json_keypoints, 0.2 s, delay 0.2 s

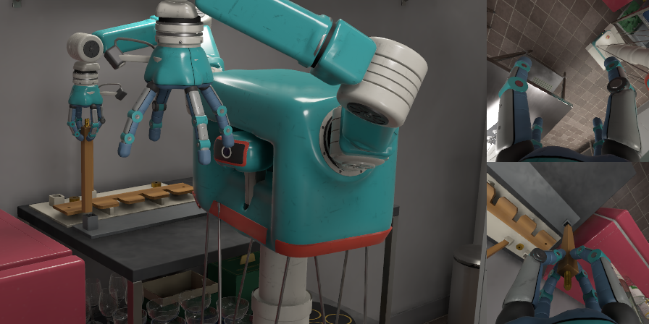R 229 -545 251, 0 0 -100, 99 17 0, 14, tips 0 -13 122, 13 0 122, 0 14 122, -14 0 122. L 436 398 436, 0 0 -100, 0 -100 0, 126, tips 0 73 123, 73 0 123, 0 -73 123, -73 0 123. Base. Camera 878 1317 656, -49 -84 -23, -87 50 3
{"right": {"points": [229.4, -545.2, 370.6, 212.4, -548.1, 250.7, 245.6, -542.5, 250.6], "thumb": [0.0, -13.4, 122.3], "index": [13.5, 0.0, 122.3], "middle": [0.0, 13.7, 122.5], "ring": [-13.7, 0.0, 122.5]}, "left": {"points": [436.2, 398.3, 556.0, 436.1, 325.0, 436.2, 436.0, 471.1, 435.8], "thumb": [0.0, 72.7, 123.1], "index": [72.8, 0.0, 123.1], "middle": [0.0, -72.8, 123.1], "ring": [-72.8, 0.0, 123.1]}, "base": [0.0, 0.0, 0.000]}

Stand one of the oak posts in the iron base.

{"right": {"points": [223.3, -542.6, 363.0, 212.8, -544.3, 243.1, 232.9, -541.0, 243.0], "thumb": [0.0, 7.2, 109.1], "index": [-15.3, 0.0, 101.0], "middle": [0.0, -16.0, 101.0], "ring": [16.0, 0.0, 101.0]}, "left": {"points": [436.3, 398.3, 556.0, 436.2, 324.9, 436.2, 436.1, 471.0, 435.8]}, "base": [0.1, 0.0, 0.000]}
